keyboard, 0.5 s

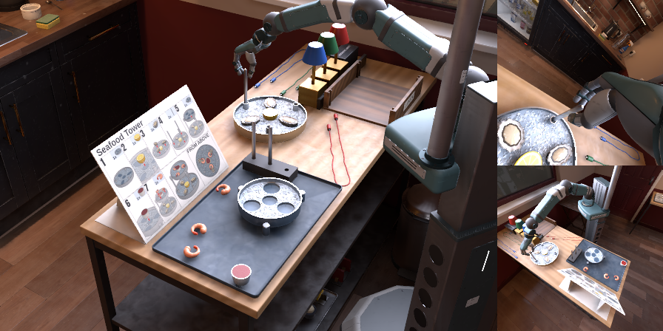R -17 991 1885, 0 100 0, -77 0 64, 25, tips 15 27 124, 24 67 126, 7 67 125. Base. Camera 2016, 0 60 80, 100 1 0

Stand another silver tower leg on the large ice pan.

> d14 r46 s57 q3 thumb 0 -1 -1
